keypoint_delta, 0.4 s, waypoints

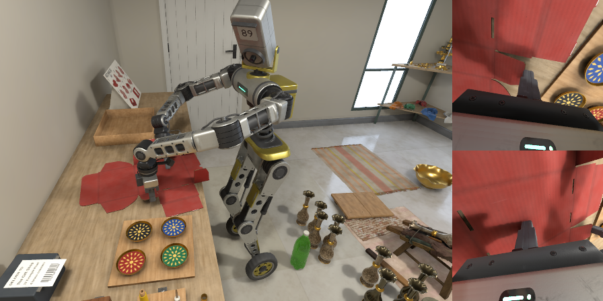R -247 690 964, 18 88 -44, 36 -47 -80, 0. L -256 666 723, 0 100 -1, 38 -1 -92, 0. Base. Camera 706, 2 53 85, 100 -3 0

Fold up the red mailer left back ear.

R502509499499503505502499497 L473470564498501504499501504 B500500500
